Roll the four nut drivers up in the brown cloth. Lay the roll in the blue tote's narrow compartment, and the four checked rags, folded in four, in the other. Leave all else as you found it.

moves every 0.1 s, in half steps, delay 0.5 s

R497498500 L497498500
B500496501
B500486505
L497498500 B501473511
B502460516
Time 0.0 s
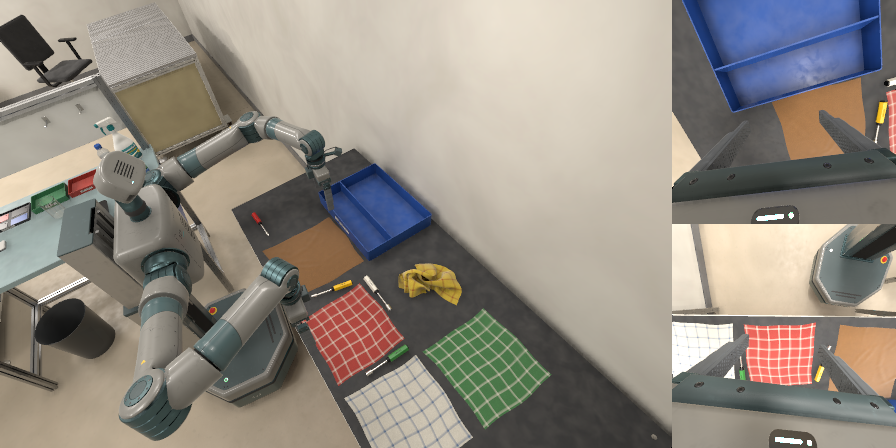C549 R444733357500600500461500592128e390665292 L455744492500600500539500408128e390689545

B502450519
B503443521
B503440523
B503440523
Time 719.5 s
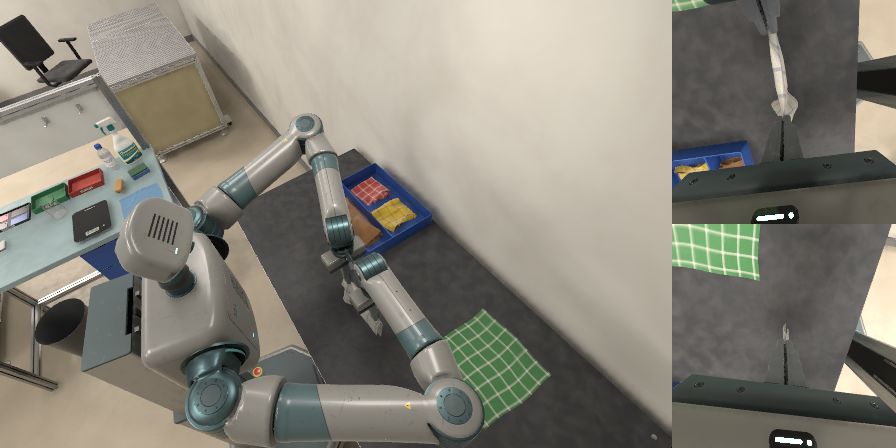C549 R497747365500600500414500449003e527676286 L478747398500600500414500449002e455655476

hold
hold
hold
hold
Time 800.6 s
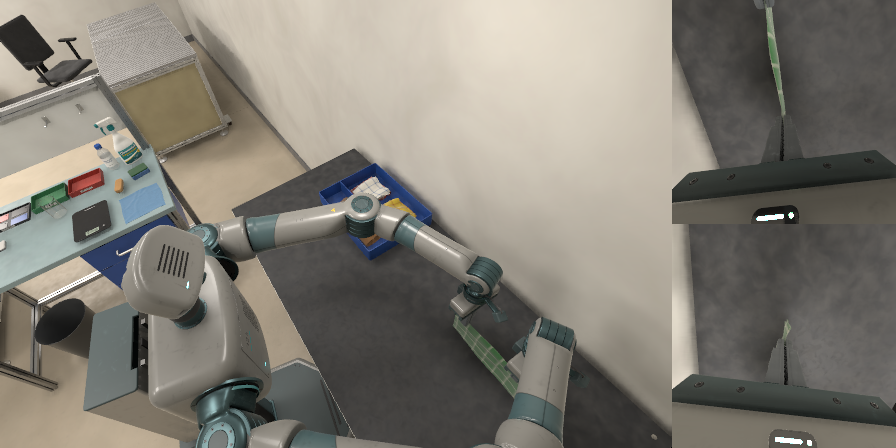C549 R585752321500600500415500448002e534658256 L561751361500600501414501448002e491676413

R419496532e500486511 L418500533
R418496533e500486514 L416500534
R418496533e501490516 L418498533
R418498533e503494520 L419496534
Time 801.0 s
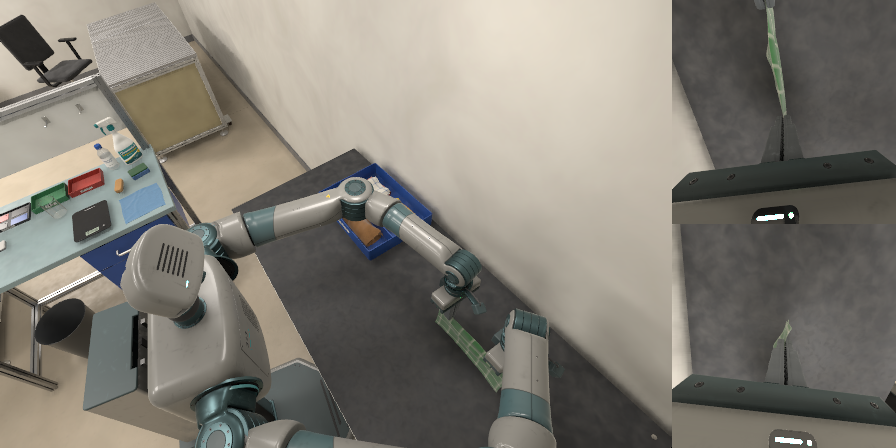C549 R572751326500600500415500448002e533656255 L548750366501600500414501448002e487676427

R418498533500502500500e503492523 L419498532
R418498533e503492525 L418498533500502503500
R419498532e503492525 L416498532
R418498530e502490528 L419498532
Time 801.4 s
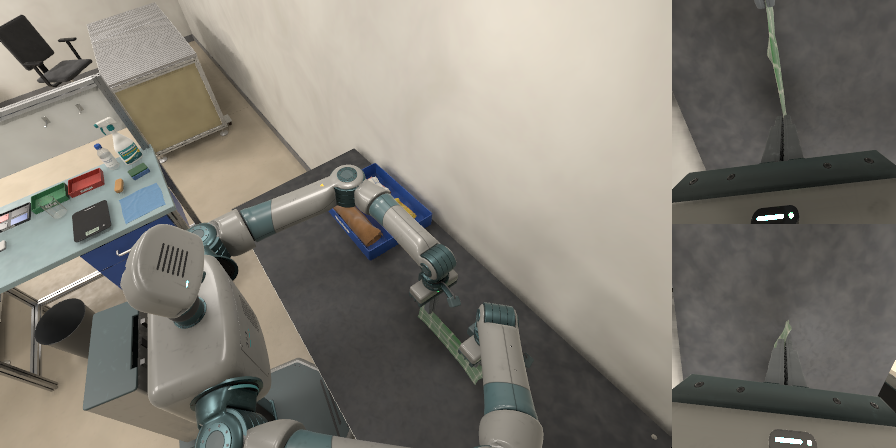C549 R557750332500600500415500448002e533653256 L533750372501600500415501448002e481675439

R419498529 L422500529
R423498525 L425500526
R432500522 L430500523
R438500519 L438500519
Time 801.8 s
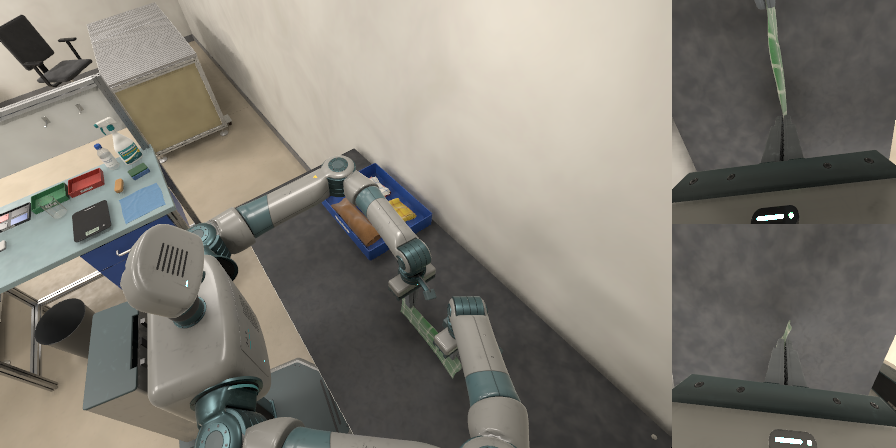C549 R545750337501600500414501449002e533651259 L521750377500600500414501449002e475674449

R442502518 L442502518
R443504516501500501500 L445504515
R445506515 L443506516
R445508515e501498533 L445508515
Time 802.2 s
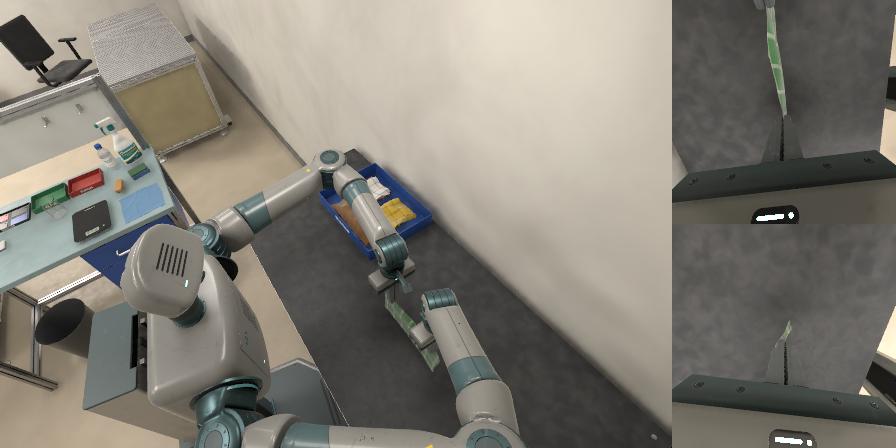C549 R531750342501600500414500449002e533649264 L508750382500600500414500449002e468674457

R443508513e501500535 L445508515
R443508513 L445508515
R445508515 L443508513
R446510514 L445508512
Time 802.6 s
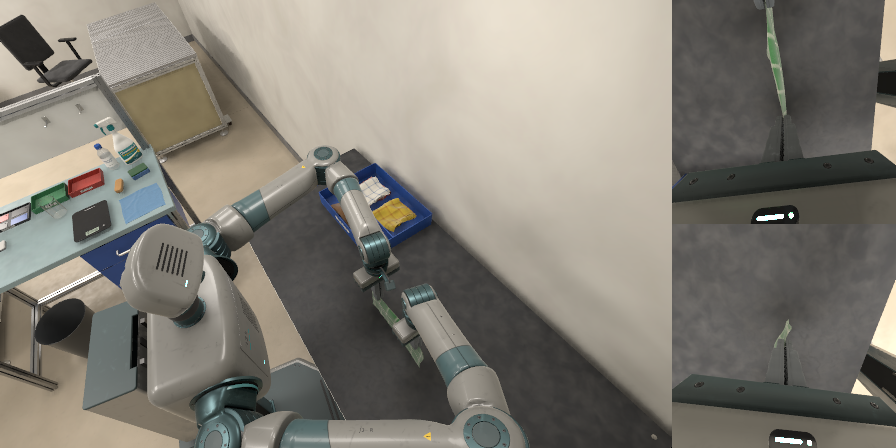C549 R520751345500600500414500449002e533649268 L497751385500600500414500449002e464675462

R455508511 L453508509
R463506508 L465506507
R477502503 L479504504
hold
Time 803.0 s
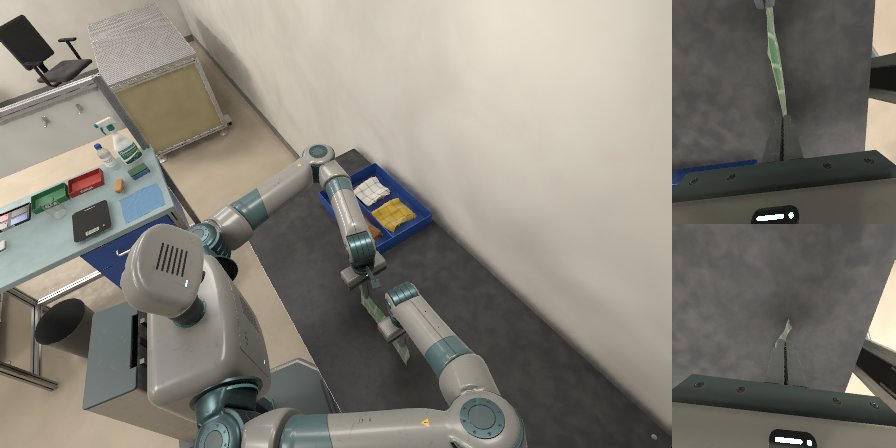C549 R512753347500600500414500449002e533649274 L489752387500600500414500449002e459676466

hold
hold
hold
hold
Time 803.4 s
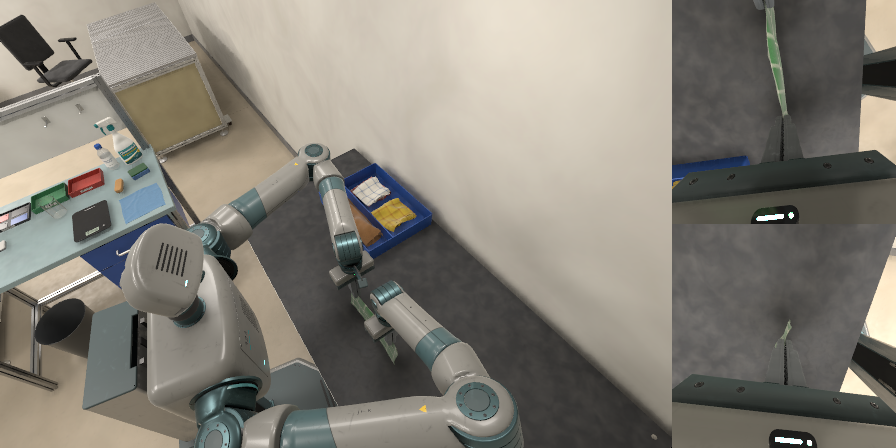C549 R505754349500600500414500449002e534650279 L481754389500600500414500449002e457678469

L499498499
R500500497 L500498497
hold
hold
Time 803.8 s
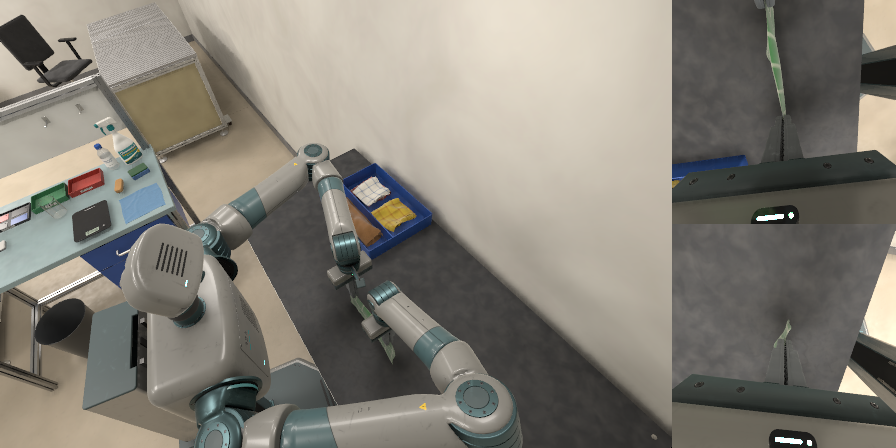C549 R504754349500600500414500449002e534650279 L481754389499600500414500449002e456678469

hold
hold
hold
hold
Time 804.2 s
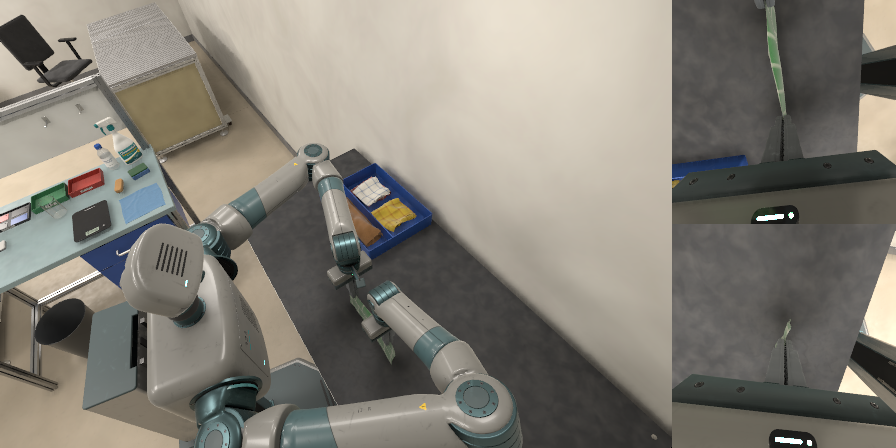C549 R504754349500600500414500449002e534650278 L481754389499600500414500449002e456678469

hold
hold
hold
hold
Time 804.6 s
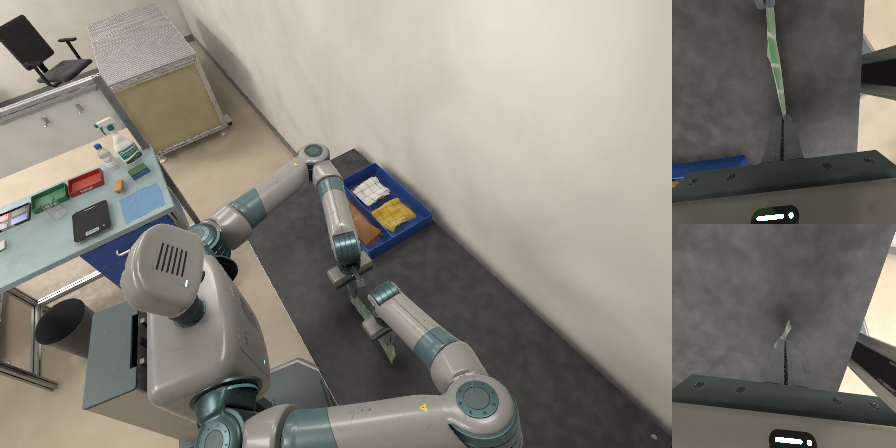C549 R504755349500600500414500449002e534650278 L481754389499600500414500449002e457678469

L499500499
R501502501 L500504500
R506508503499500501500 L504508501499500501500
R511514506497500506500 L511514506496500504500
R517518509496500507500 L517516512496500507500
R521518513494500508500 L521518513494500508500
R522514514494500508500 L524516513494500508500e493504507
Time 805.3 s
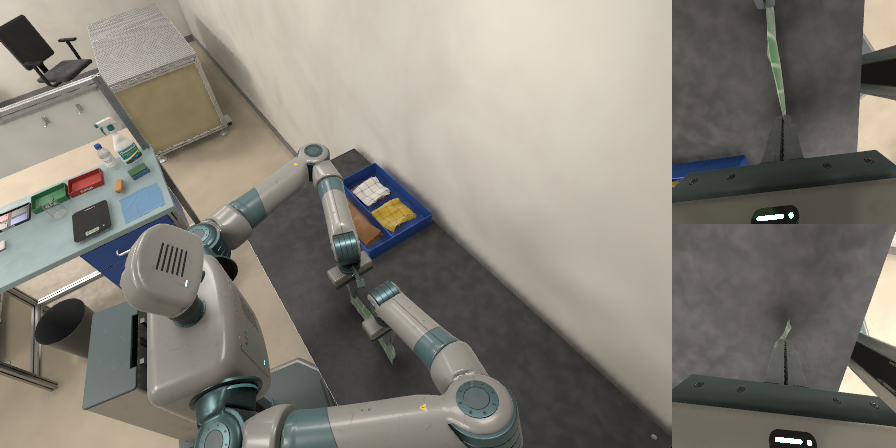C549 R504755349500600500414500449002e534650278 L481754389499600500414500449002e457678469

R525512514494500511500 L524512513493500510500e496504501
R524510513494502511500 L524510513494500511500
R524510513493502513500 L524508513493500513500
R524512513494500511500 L525512514494500511500
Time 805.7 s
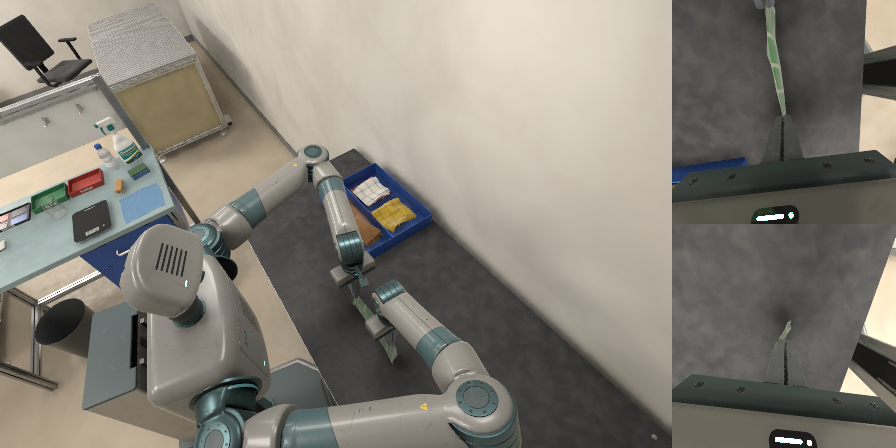C549 R507757350497600498414496449002e534653280 L483757390496600498414496449002e455680470

R524512513494500511500 L525512514493500510500
R522514514494500511500 L524514513494500511500
R524516513493500510500 L522516512494500511500
R521518513493500510500 L521516513494500511500
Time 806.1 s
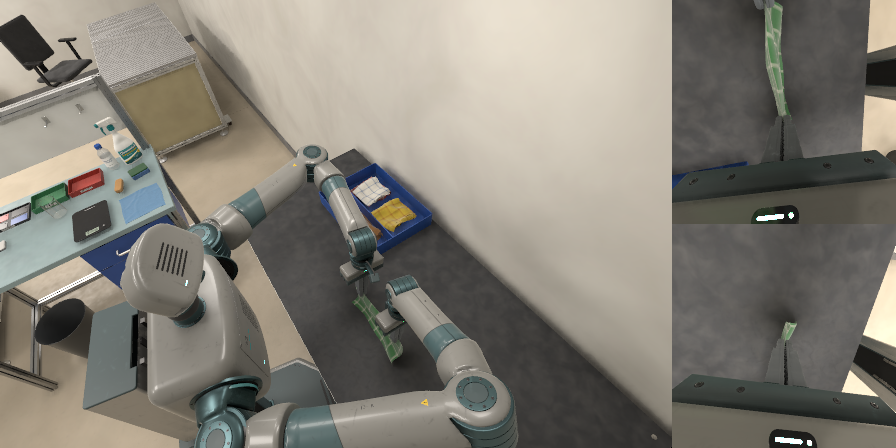C549 R511759353490599494414489450002e535656282 L488759393490599494415488449002e454681470

R521518510493500510500 L521518513493500510500
R520518512494500511500 L520518512493500510500
R520520512494500511500e498532533 L520520512493500510500
R521522510496500510500e498532533 L521522510496500510500
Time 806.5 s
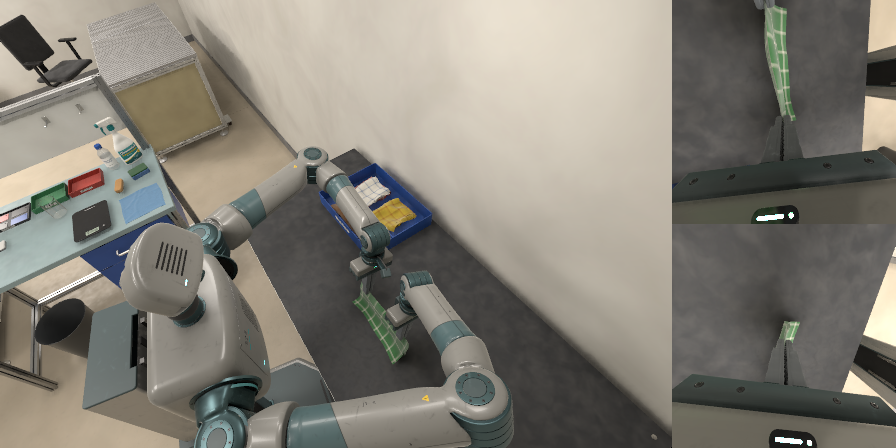C549 R516762355483598490415480450002e535661285 L492762395483598490416480450002e455683470

R521522510494500508500 L521522510496500510500
R520522509494500508500 L518520510496500510500
R518522510493500510500 L518522510494500511500
R518522510494500511500 L518520510494500511500
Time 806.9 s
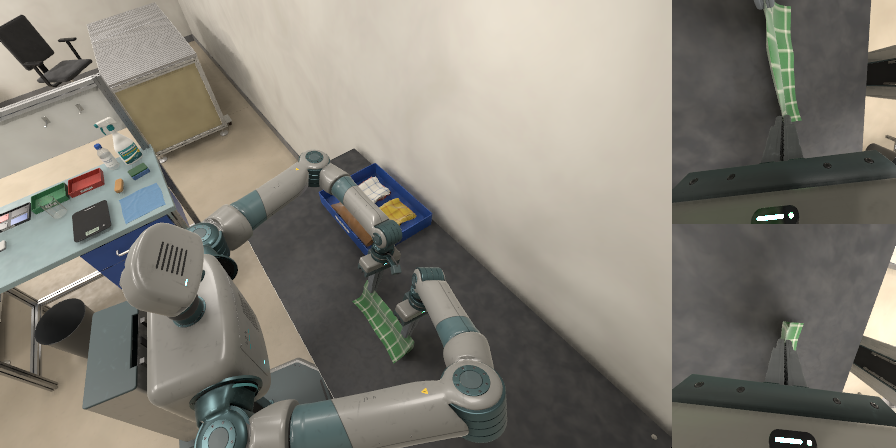C549 R520766358476596486417472451002e535666290 L496766398476596485417472451002e455686469

R518522510494500511500 L520522512494500511500
R518522510494500511500 L518522510493500510500
R517522509493500510500 L517522509493500510500
R517522509493500510500 L517522509494500511500
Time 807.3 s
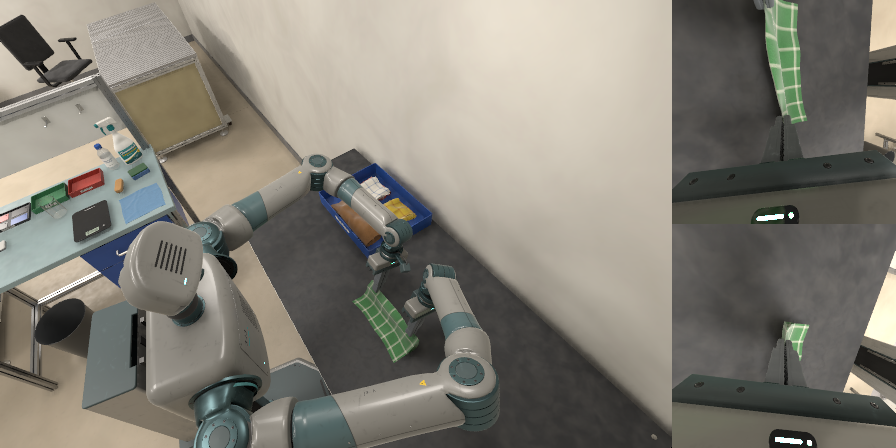C549 R523769360471594483419466452002e535672295 L500769400470594483419466452002e457689467

R517522509493500510500 L518522510496500510500
R518522510493500510500 L518524510496500510500
R518522510494500508500 L518522510494500508500
R517522509494500508500 L518522510494500508500
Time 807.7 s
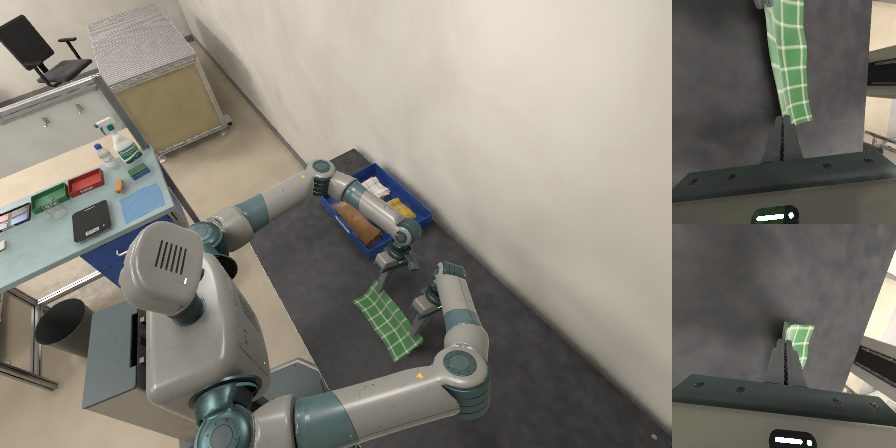C549 R527774362464591479422458454002e533678301 L503773402464591479422458454002e460693464

R515518507 L514518509496500507500
R511514506499500504500 L511514506
hold
L501502499501500501500
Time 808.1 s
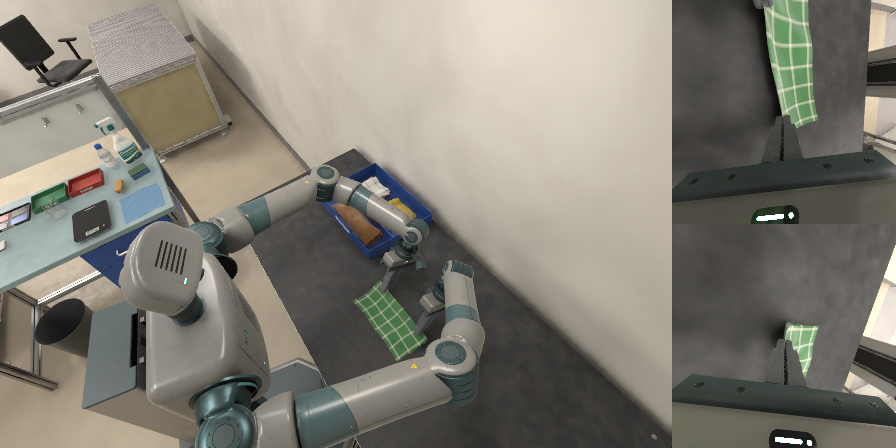C549 R530778364458587475425451456002e530685308 L506778404458587475425452456002e463696460

L499498499
R497498497499500501500
hold
hold
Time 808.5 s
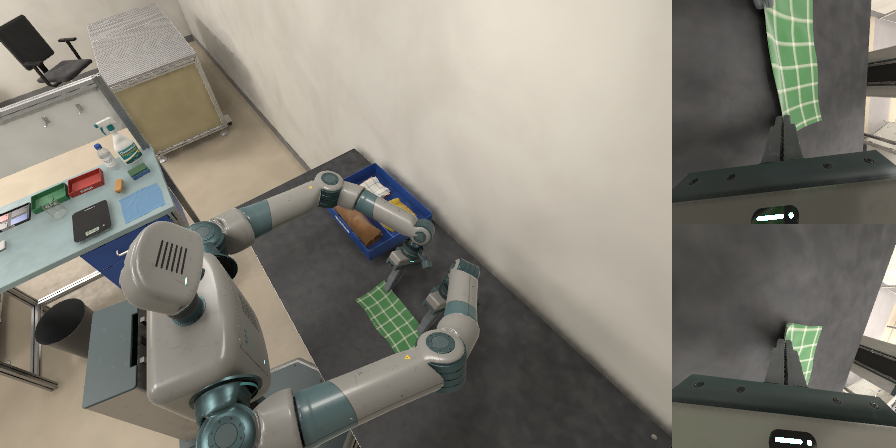C549 R533781366455585474426448457002e528690313 L509781406455585473427447457002e465699456

hold
R500498497500500500510 L499498499500500500510
hold
L500498500
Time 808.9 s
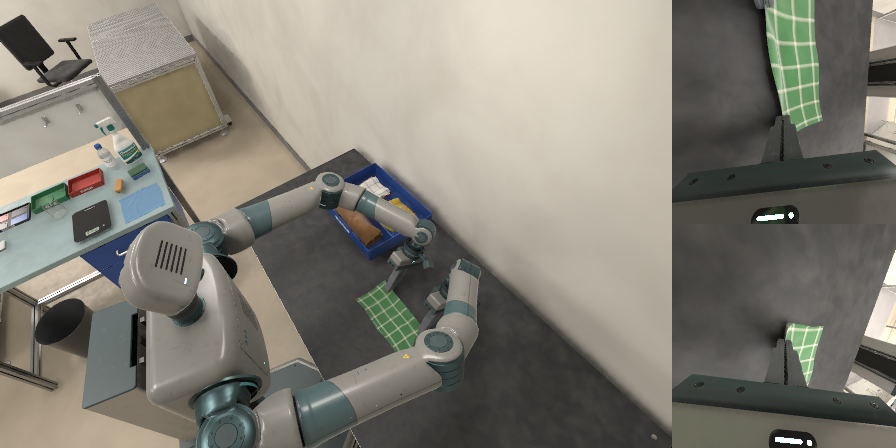C549 R533781366454585473427447457002e527690314 L509781406454585473427447457002e465699456

R499498499
R500498500501500499505 L500498500500500500505
R504498501503500497500 L503498500500500497500
R508496503503500494500 L508496503503500494500
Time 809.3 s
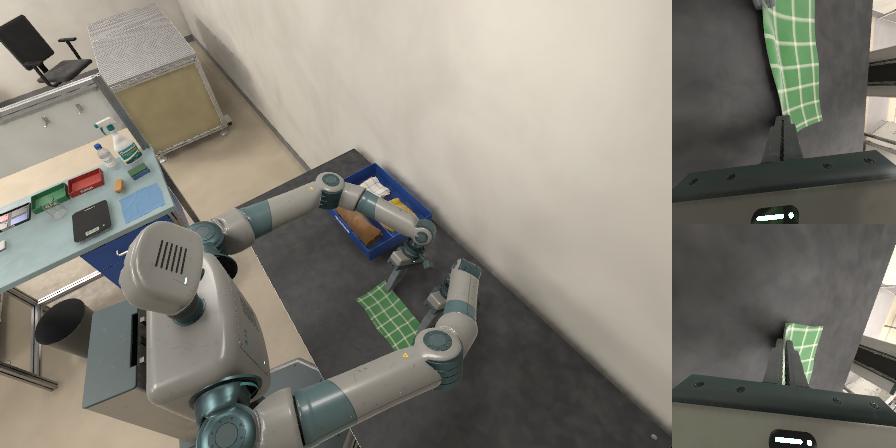C549 R533781366454585473427447457013e527690314 L509781406454585473427447457012e465699456

R513494504504500490500 L514494506506500492500
R517494509506500489500 L517494509506500489500
R520494512507500487500 L520494512507500487500
R520494512507500487503 L521494513507500487503
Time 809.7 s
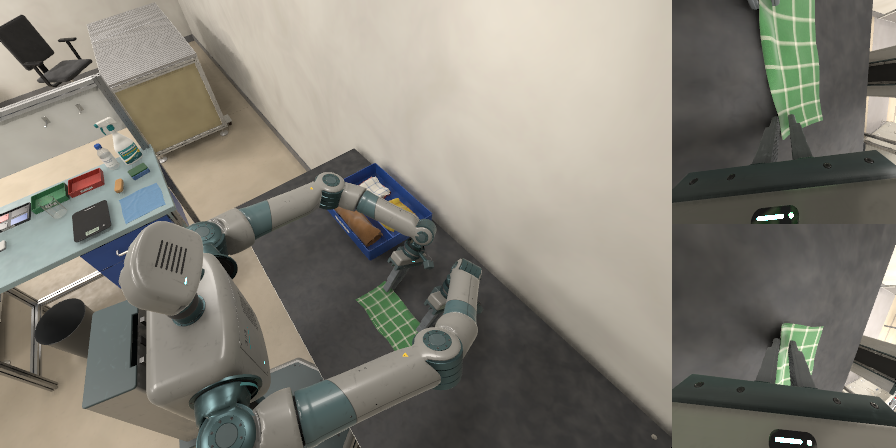C549 R533781366454585473427447457018e527690314 L510781406454585473427447457017e465699456

R522492512509500486500 L522492512509500486500
R522490512510500485500 L522488512510500485503
R522480512514500478503 L522480512513500476500
R522470512516500470507e517446461 L524470513516500470503
